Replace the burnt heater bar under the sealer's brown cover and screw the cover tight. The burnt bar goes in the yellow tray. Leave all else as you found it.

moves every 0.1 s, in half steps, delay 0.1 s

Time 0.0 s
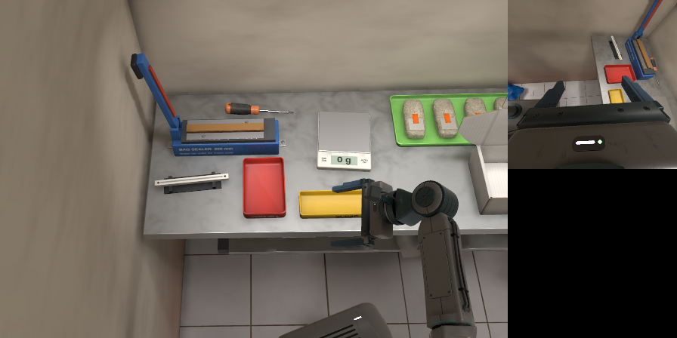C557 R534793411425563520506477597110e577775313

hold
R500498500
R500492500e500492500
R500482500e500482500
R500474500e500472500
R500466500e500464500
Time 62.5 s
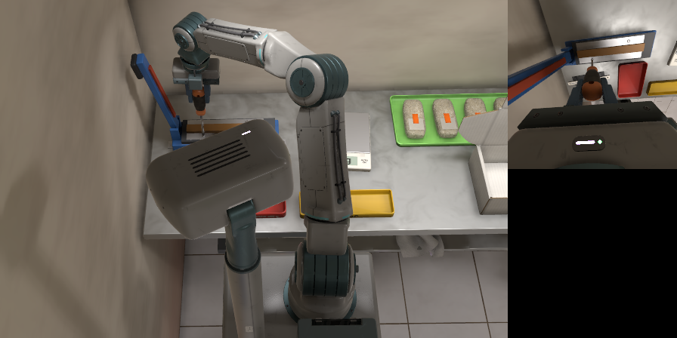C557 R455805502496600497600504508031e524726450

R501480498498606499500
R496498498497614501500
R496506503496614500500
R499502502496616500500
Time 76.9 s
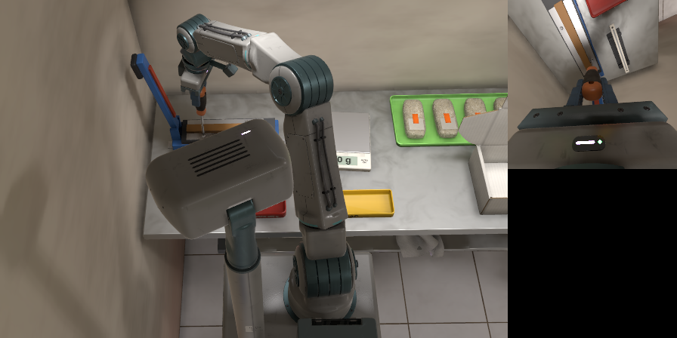C557 R454805503492600500481499402031e515717440

R503502499506378496500
R505502498505376498500
R505502498505376498500e527526531
R504502500504376497500
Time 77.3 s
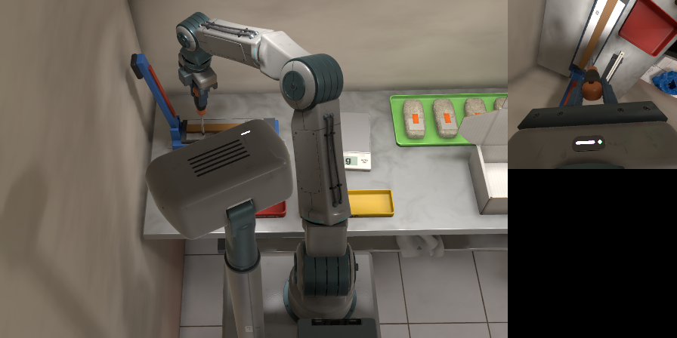C557 R454805502493600497564503423031e520721445

R504504500504376495500
R504504500505378498500
R504500500505392498500
R504486500501470498500
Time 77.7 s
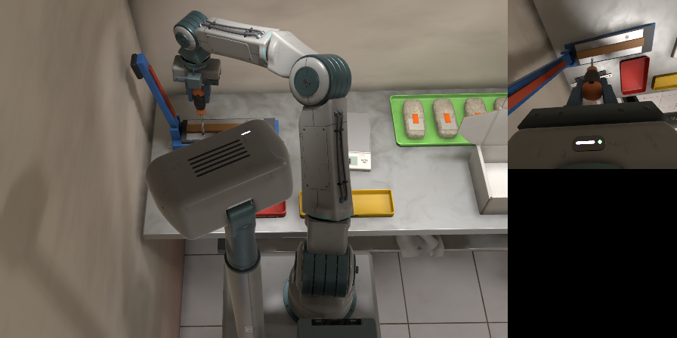C557 R455805502496600496600504499031e525727451

R502474501499558497500
R501480498497606496500
R496498498498614499500
R497506501497614501500
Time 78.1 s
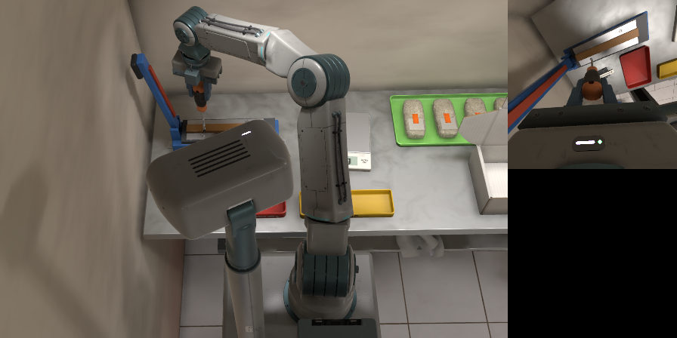C557 R455802502496600497592503462031e524724449

R497502501497616501500
R498498499496616500500
R497498501496614500500
R498498504497614501500
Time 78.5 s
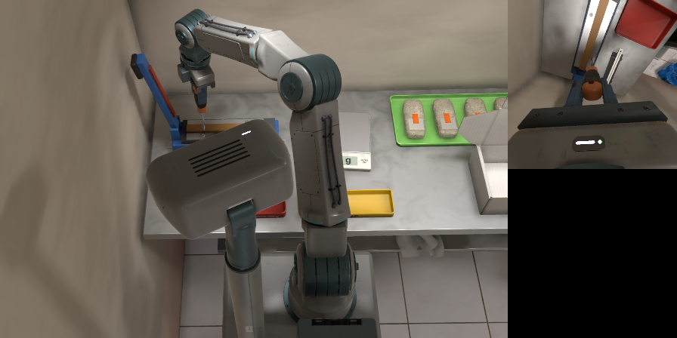C557 R455803502494600498544501410031e519720444

R501498503497616501500
R502498501497616501500
R502500501496614503500e482488482
R502500501496614503500
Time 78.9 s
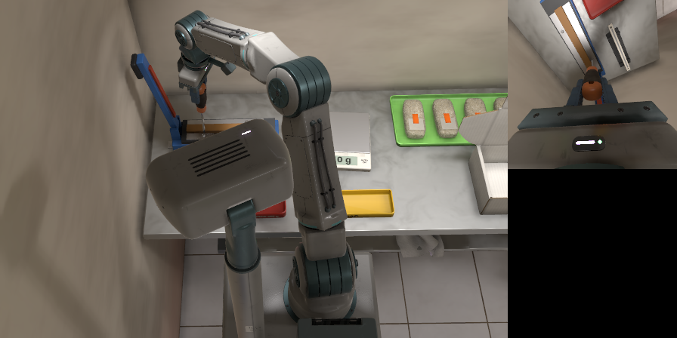C557 R455803503494600502455499411031e514717439

R504500502496616500500
R502498501496616500500
R500498500496614500500
R503498499497614501500
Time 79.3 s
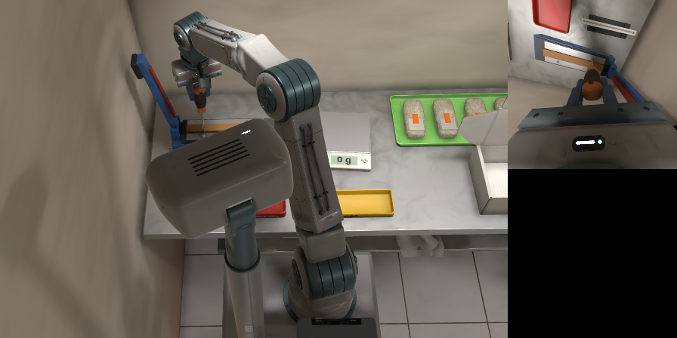C557 R455803503496600503404497472031e509715435

R503500499497616501500
R501500498497616501500
R502500501496614500500
R503498499495614502500
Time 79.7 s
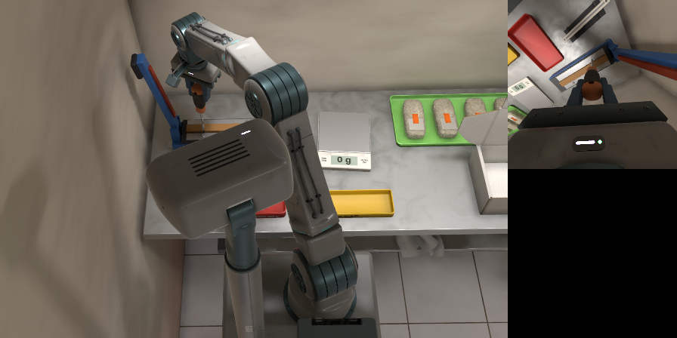C557 R455803503499600503414497551031e503714432

R501500498496616503500
R501502498497616501500
R501506498496606500500
R500512500
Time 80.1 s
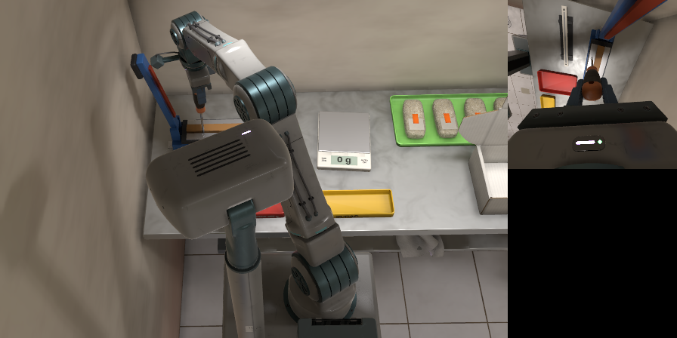C557 R456803503500600501479499598031e498715430

R500516500500504500500
R500512500503446499500
R502504501504408500500
R501500503504388500500
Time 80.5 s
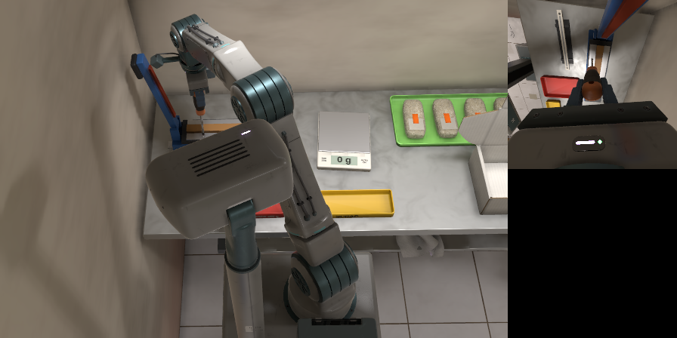C557 R455805503500600501471499596031e497716431

R501502503504384497500e531498515
R499502502505384498500
R501502503505386498500
R501502503504386497500
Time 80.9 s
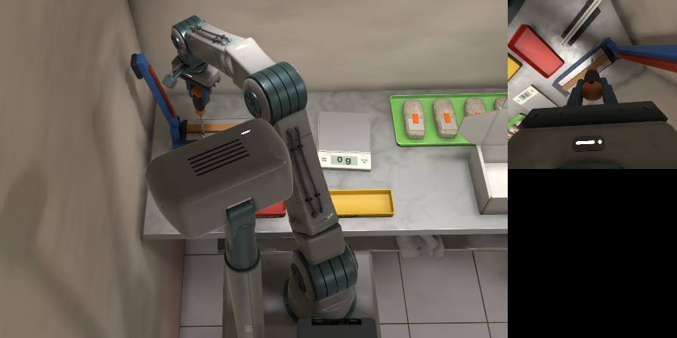C557 R455805503498600503410497544031e503715433

R501502503504386497500
R502502501505384498500
R500502500505384498500
R500502500505386498500
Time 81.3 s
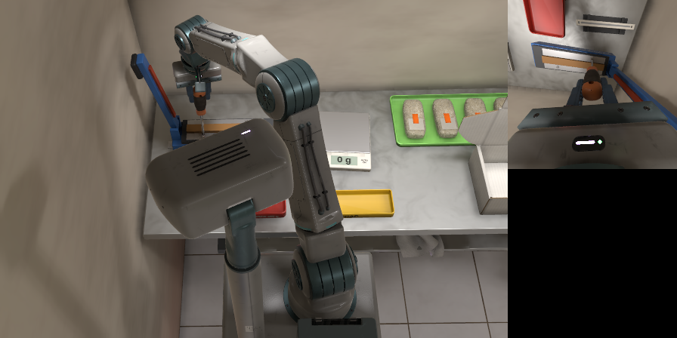C557 R455805503494600503407496464031e509715436

R500502500504386495500
R502502501505386498500
R503502499505384498500
R503502499505384498500
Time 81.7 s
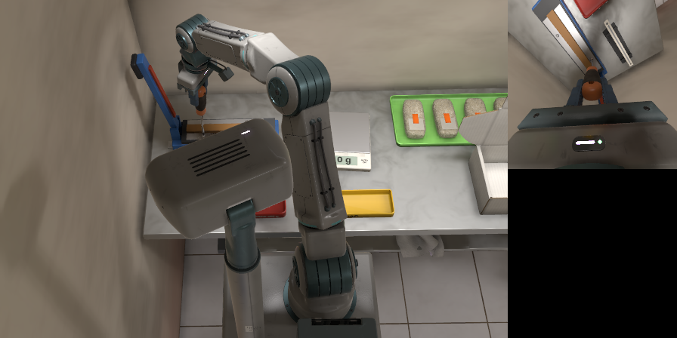C557 R454805503492600501462498407031e514717440

R503502499506386496500e527520526
R503504499506386496500
R504504500504386497500
R504504500504384497500
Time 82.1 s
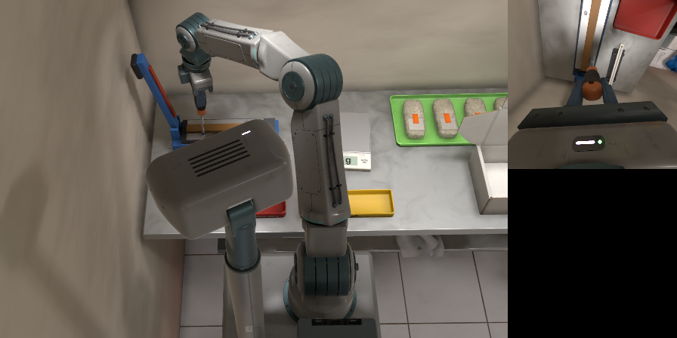C557 R454805502493600499542502409031e520721445

R504504500504384497500
R504504500505386498500
R504504500504394497500
R504504502504430497500
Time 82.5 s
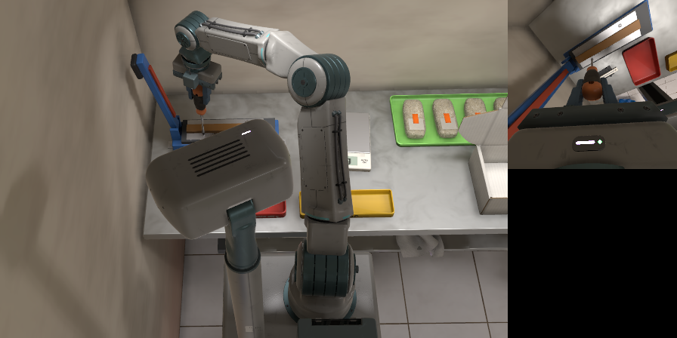C557 R455805502495600497595504469031e524725450

hold
R504504502501496498500
hold
hold
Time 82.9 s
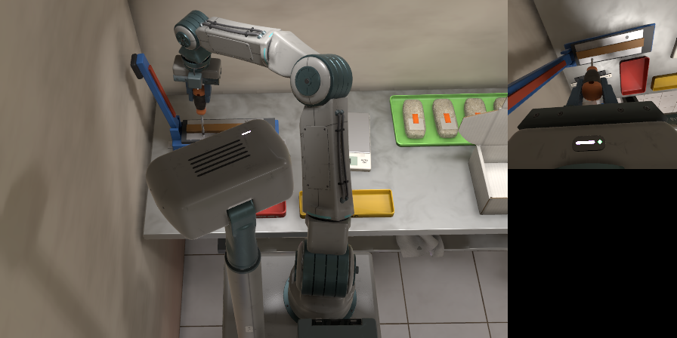C557 R455805502495600496599504490031e525727452

R503484499502508496507
R504464500501518498500
R505452503501548498500
R506452505500580500500
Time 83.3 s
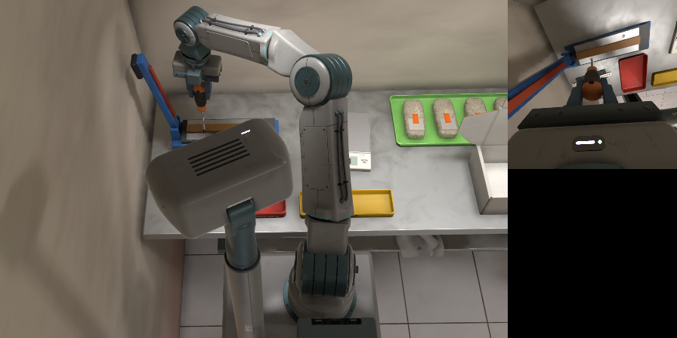C557 R455802503496600497599504485031e525725450

R511452510500602500500
R517452515500612500500
R524454520500614500500
R530462525500614500500
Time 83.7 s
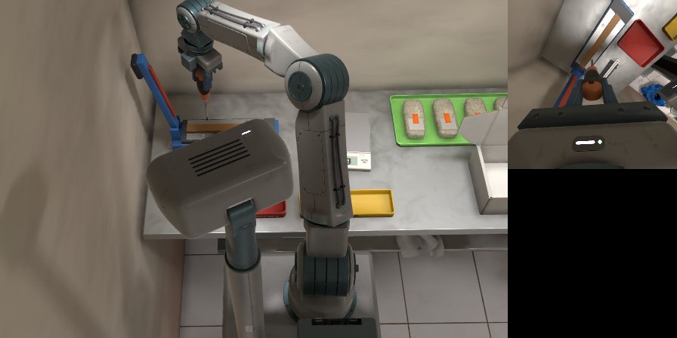C557 R458792505495600500568503427032e522719443

R535470530500616500500e495486482
R538478532500616500500
R542486533501616503500
R544494534502614501500
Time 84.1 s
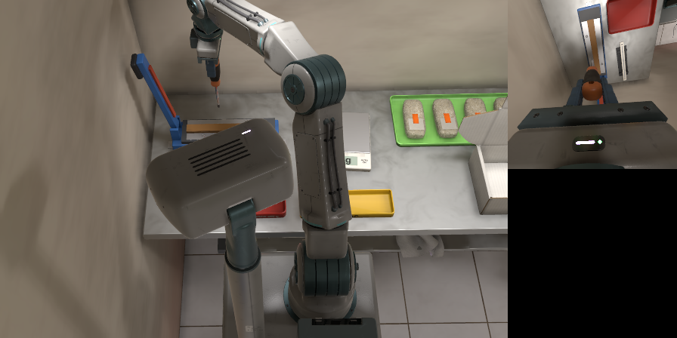C557 R465785511497600504483503402032e520716439

R544502532500616500500
R542508533500616500500
R541516531496614500500
R542520529494614499500
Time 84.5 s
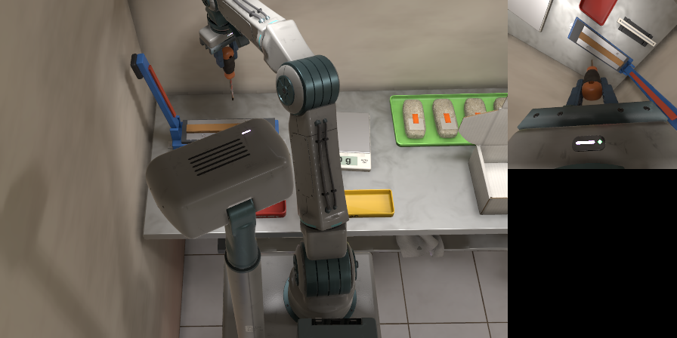C557 R474786518501600505416503446032e518716439

R539526525487614500500
R533530523481614502500
R530534521477612507500
R525536521477612511500
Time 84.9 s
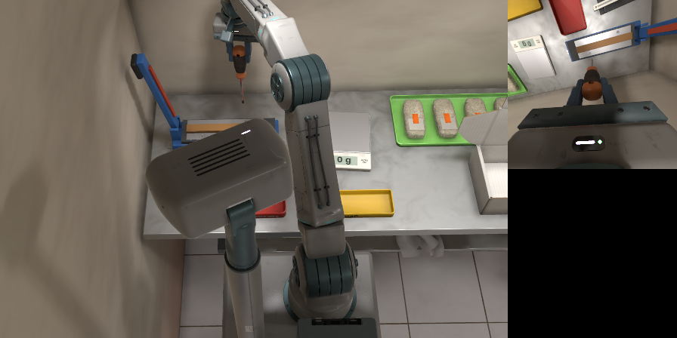C557 R482792523500600493403502524032e515721445

R521536521479612516500
R519538520482610520500
R517546524484606528500e546502506
R518556527486598533500e556498503
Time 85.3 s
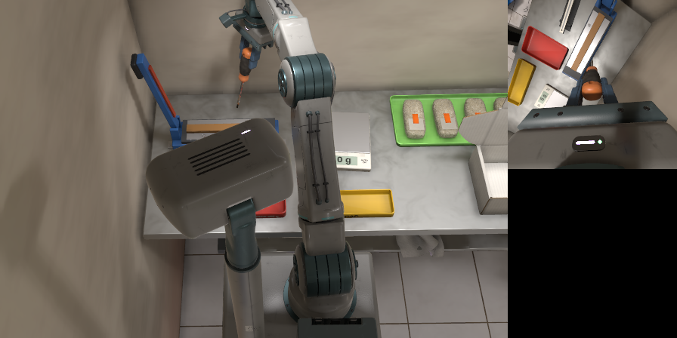C557 R486800528479597486449501586032e518727451

R517572528488576543500e565510509
R517584528492552549500e574528522
R515596525496528556500
R513600519499512557500
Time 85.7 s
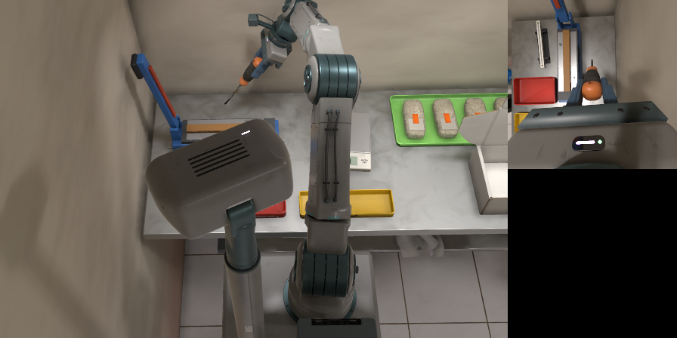C557 R489815533445584497496501600032e531730454

R507600512502502552500
R503594508503498544500
R505584504502498528500
R511576501
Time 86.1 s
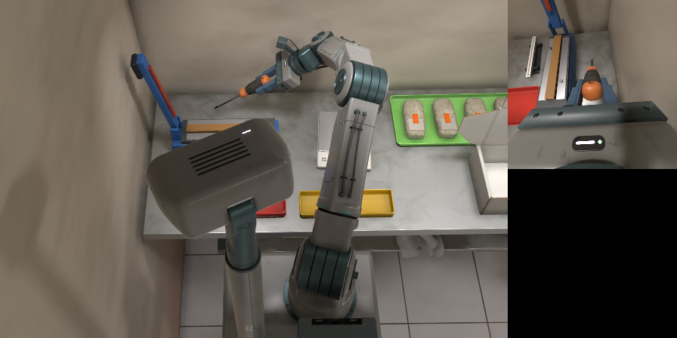C557 R491835536420560499498500600032e548747463

R518566500501500498500
R522564500503500490500
R524564500501500485507
R522564500500500482500
